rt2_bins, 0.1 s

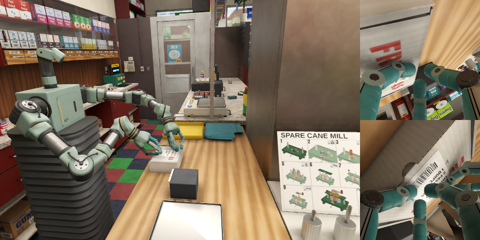R 586 -26 81, 69 19 -70, 67 19 71, 13, tips 0 -13 145, 13 7 146, -14 8 146. L 689 12 87, 42 -57 -71, 86 49 12, 15, tips 0 15 147, 14 -7 147, -13 -8 147. Base. Camera 849 -1036 582, -13 94 -30, 99 13 -4

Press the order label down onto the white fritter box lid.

0 126 121 136 128 128 128 197 128 119 127 135 132 128 121 131 128 126 133 137 127 129 130 188 128 134 128 134 124 127 122 125 128 128 128 128
